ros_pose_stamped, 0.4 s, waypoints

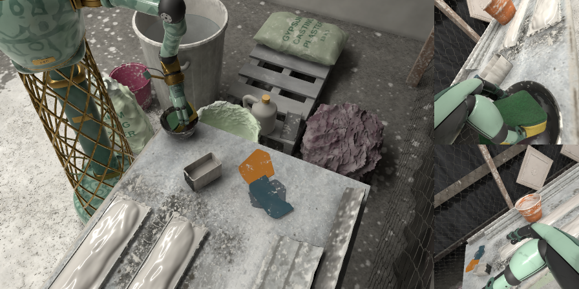R 407 -96 1210, -22 91 -35, 95 13 -27, 81, tips 13 -10 103, 18 89 104, 3 90 105. L 249 343 854, 0 0 -100, -100 -8 0, 46, tips 13 -10 104, 18 -69 106, 3 -69 106. Camera 1077 211 1789, -58 18 -80, 32 95 -2
right_pose: {position: {x: 0.4069, y: -0.0963, z: 1.2099}, orientation: {x: -0.596, y: -0.564, z: -0.284, w: 0.496}}
right_gripper: {position: 0.0806}
right_thumb: {thumb_x: 0.0126, thumb_y: -0.0103, thumb_z: 0.1033}
right_index: {index_x: 0.0178, index_y: 0.0890, index_z: 0.1043}
right_middle: {middle_x: 0.0034, middle_y: 0.0896, middle_z: 0.1053}
left_pose: {position: {x: 0.2493, y: 0.3426, z: 0.8538}, orientation: {x: 0.735, y: -0.678, z: -0.001, w: 0.000}}
left_gripper: {position: 0.0463}
left_thumb: {thumb_x: 0.0128, thumb_y: -0.0099, thumb_z: 0.1043}
left_index: {index_x: 0.0179, index_y: -0.0687, index_z: 0.1057}
left_middle: {middle_x: 0.0035, middle_y: -0.0689, middle_z: 0.1059}

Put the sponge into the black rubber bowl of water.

right_pose: {position: {x: 0.4069, y: -0.0962, z: 1.2099}, orientation: {x: -0.596, y: -0.564, z: -0.285, w: 0.496}}
left_pose: {position: {x: 0.2501, y: 0.3385, z: 0.8369}, orientation: {x: 0.736, y: -0.677, z: 0.000, w: 0.001}}
left_gripper: {position: 0.0311}
left_thumb: {thumb_x: 0.0129, thumb_y: -0.0156, thumb_z: 0.1049}
left_index: {index_x: 0.0177, index_y: -0.0651, index_z: 0.1055}
left_middle: {middle_x: 0.0035, middle_y: -0.0664, middle_z: 0.1055}
